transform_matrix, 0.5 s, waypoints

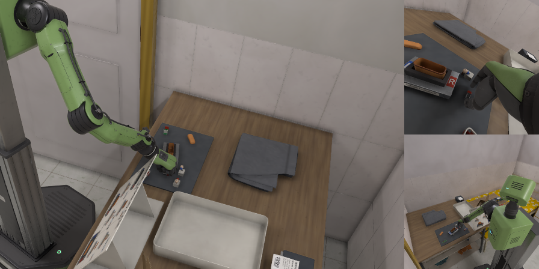R 241 -563 32, 14 7 -99, 42 -91 0, 19, tips 15 23 124, 15 71 125, 7 43 74, -10 40 66. Camera -732 -1205 1312, 66 34 -67, 54 -83 11
matrix: 0.898 0.415 0.144 0.241 0.410 -0.910 0.068 -0.563 0.159 -0.002 -0.987 0.032; gripper: 0.019; thumb: 0.015 0.023 0.124; index: 0.015 0.071 0.125; middle: 0.007 0.043 0.074; ring: -0.010 0.040 0.066

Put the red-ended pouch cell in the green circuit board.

matrix: 0.898 0.415 0.145 0.242 0.409 -0.910 0.069 -0.563 0.160 -0.003 -0.987 0.022; gripper: 0.015; thumb: 0.015 0.027 0.124; index: 0.015 0.067 0.125
